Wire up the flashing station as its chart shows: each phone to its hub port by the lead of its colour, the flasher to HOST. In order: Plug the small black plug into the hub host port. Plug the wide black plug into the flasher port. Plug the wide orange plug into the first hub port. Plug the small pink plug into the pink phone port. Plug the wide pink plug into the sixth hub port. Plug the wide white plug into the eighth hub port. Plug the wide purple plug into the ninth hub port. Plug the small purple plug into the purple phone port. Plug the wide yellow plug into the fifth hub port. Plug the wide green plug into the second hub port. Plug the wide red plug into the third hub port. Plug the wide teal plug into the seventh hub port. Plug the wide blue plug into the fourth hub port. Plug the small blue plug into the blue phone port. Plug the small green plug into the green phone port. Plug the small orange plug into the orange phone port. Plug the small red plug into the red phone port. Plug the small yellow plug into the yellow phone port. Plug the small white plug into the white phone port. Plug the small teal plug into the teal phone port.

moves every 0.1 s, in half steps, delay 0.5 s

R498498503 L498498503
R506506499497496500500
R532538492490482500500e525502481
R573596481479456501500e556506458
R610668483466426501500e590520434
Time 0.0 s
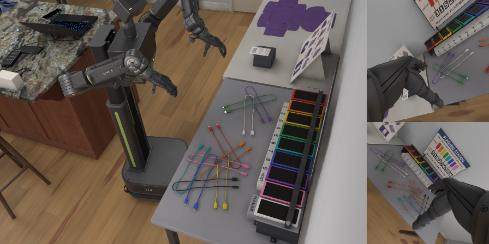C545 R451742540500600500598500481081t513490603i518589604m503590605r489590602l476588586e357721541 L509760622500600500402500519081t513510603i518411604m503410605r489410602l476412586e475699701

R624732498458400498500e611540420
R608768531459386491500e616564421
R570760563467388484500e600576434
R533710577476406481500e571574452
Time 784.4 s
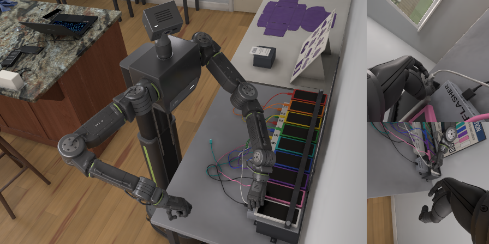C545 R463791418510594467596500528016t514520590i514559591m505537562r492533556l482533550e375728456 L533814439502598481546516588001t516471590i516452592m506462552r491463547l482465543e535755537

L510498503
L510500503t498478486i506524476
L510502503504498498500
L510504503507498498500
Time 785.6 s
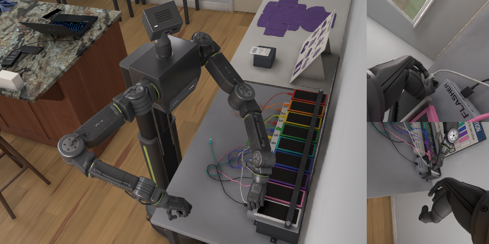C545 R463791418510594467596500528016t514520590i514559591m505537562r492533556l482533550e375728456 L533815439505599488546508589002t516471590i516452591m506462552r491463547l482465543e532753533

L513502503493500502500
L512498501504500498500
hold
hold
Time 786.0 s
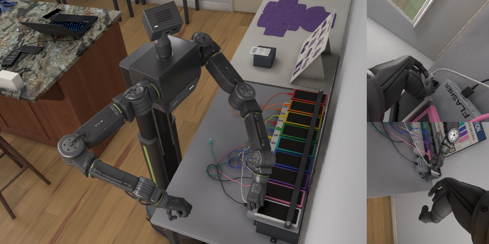C545 R463791418510594467596500528016t514520590i514559591m505537562r492533556l482533550e375728456 L533814438503599484545512588002t516471590i516452591m506462552r491463547l482465543e534754535

hold
hold
Rt500501500i500498500 L505500504496498499500t499488495i503515490
Rt501510497i501490497m500500498r500501498l501500499 L501504506493496499500t501500500i500501500
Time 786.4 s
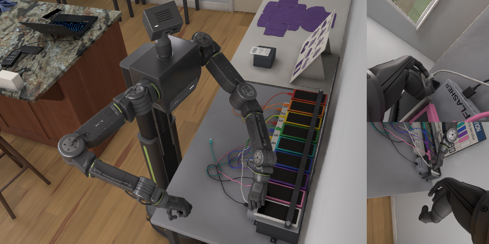C545 R464791418510594467596500528016t514520590i514559591m505537562r492533556l482533550e375728456 L534814438503599483546513588002t515471590i516452591m506462552r491463547l482465543e534754535

Rt500502499i500498499m500499500r500500499l501500500 L499504507493498499500t500501500i500499500
Rt501511496i501490496m500500498r500500498l500500499 Lt500501500i500498500
Rt500497502i499503502m500500501r500500501l500500501 L498502506497500500500t499502500i500498500
R499498507 L494498508t499503500i500498500
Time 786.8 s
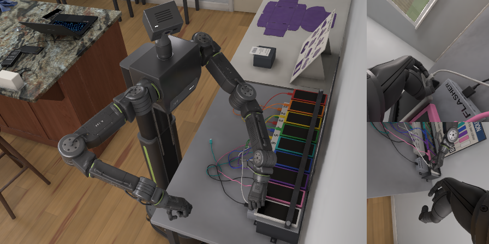C545 R464791418510594467596500528015t514520590i514559591m505537562r492533556l482533550e375728456 L534814438503599484546513588002t515471590i516452591m506462552r491463547l482465543e534754535

R502502520500490500500 L490484510501500498500t499508500i499492499m500501504r500502502l500501503
R507508536500480500500 L489468514504500498500t499506500m500500505r500501502
R515518565502460501500i500501500e509506492 L480456525505500497500t500503500i499495500m500500505r500501504l501503504e542464518
R523526594503444502500t500499500e518506484 L472452536505500497500t500499500m500500505r500501503l500501503
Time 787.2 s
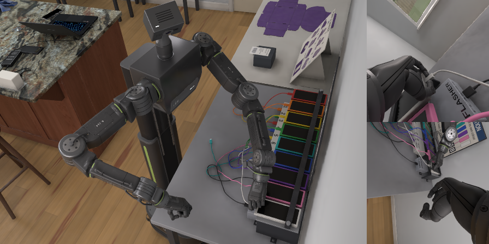C545 R464791417509594467596500528003t514528588i515551589m505537561r492534554l482533549e375728456 L534815438504598481545516588005t515473590i516450592m506462552r491463547l482465543e536756538

R530534620505426504500e528504474 L471462541505500497500r500502504
R534540641506414505500 L475472539505500497500m500501503r500501503l500500502
R537542651506408505500 L478478554507500495500m500501502r500501504
R537544656505404507500 L479478578505500494500r500500502
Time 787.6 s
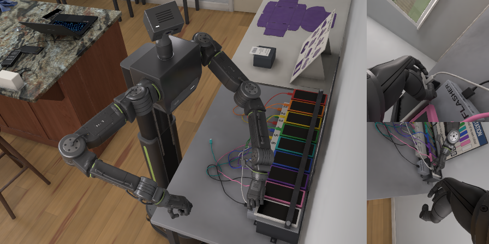C545 R465792422512594469593500537011t514523591i514556592m505537562r492534556l482533550e375728456 L532811440505598482545514588015t514480590i515442591m506462557r491464549l482466546e541753540

R538544659505402507500 L491484615506500492500r500500502l501500501
R538544662504402508500 L508490649505500491500m500500501l501500501
R539542663504402508500 L523496668505500491500
R538542662504404508500 L530500679505500491500l500500501e569486646
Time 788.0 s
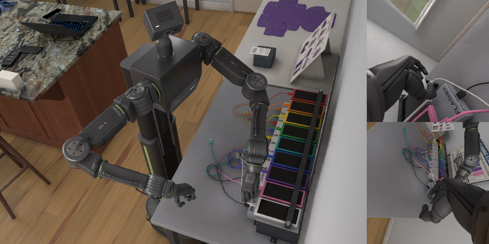C545 R471799444522595479567501574012t514522591i514557592m505537562r492534556l482533550e381728451 L528806446508598485545510589013t514478590i514442592m506463561r491466554l481467548e548747544

R538544662502404507500 L532502680502500491500e555488653
R536544661501404508500 L533504681501500493500e541488662
R536544661499402507500 L533504681499500494500e526486671
R536544661498402506500 L533504681499500494500
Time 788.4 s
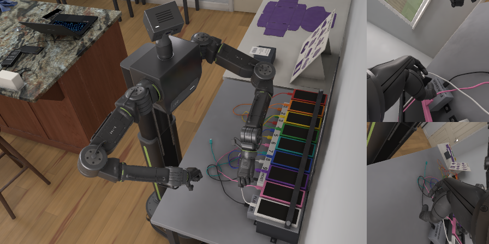C545 R477806469525597494518501598012t514522591i514557592m505537562r492534556l482533550e401728439 L529804467514598487545506589013t514478590i514442592m506463562r491466556l482467549e561743561

R536544661498402506500 L532506683498500493500
R538542659496404505500 L532504683498500493500
R536542658495404503500 L532504683498500493500
R533544656496406502500e667576657 L532504680499500494500
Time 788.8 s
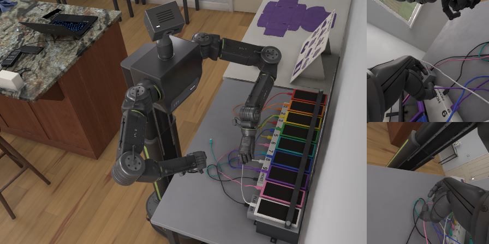C545 R484814496520598507463500593012t514522591i514557592m505537562r492534556l482533550e435733434 L535805496519597486545504589013t514478590i514442592m506463563r491466556l482467550e569742588

R532542644496414502500e632572665 L531506677501500493500
R528540626497424500500e594570658 L530508676499500492500
R520530597496440499500e557560629 L528512675498500493500
R512522568497458498500e527552592 L526518671498500493500
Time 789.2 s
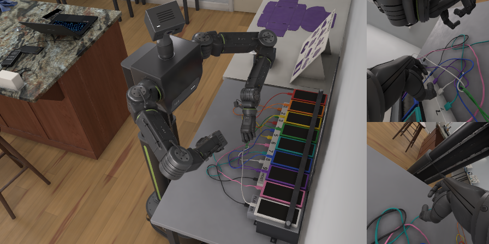C545 R490822522510599514419500559012t514522591i514557592m505537562r492534556l482533550e472744449 L541805526522596484545504589013t514478590i514442592m506463563r491466556l482467550e565738619

R504510537498476499500e509534553 L525520665498500493500
R500504516 L524522657498500493500e372470582
L523518630498498493500e391482562
L517514598e414496542
